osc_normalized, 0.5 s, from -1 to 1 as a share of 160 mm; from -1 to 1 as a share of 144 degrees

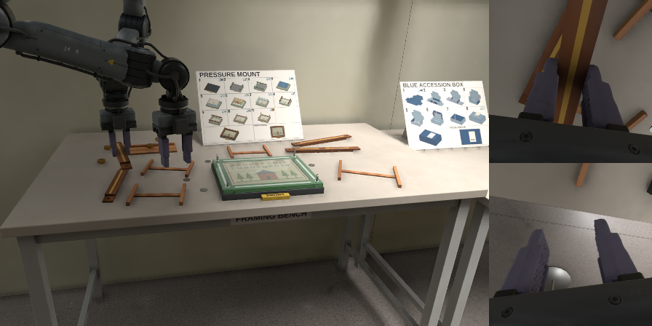R 203 -177 142, 0 0 -100, 85 52 0, 48. L 13 -3 98, 0 -1 -100, 92 39 -1, 27. Base. Camera 347 -1058 485, 3 93 -37, 100 -2 3

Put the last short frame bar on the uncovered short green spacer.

[-0.529, 0.389, -0.114, -0.003, -0.001, -0.079, -0.01, 0.535, 0.446, -0.002, 0.000, 0.000, 0.000, 1.00, 0.000, 0.000, 0.000]
